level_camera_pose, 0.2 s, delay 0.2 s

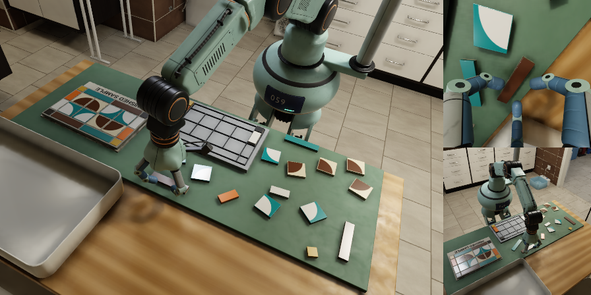R -74 635 480, 0 100 1, -40 1 -91, 45, tips 0 -31 132, 27 15 132, -26 15 133. Base. Camera 1516, 7 72 69, 100 -9 0
R481659370500600501460501409045t500500500i500500500m500500500 B500500500

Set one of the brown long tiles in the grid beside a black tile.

R482660370500600500459500409045i499501500m500501500
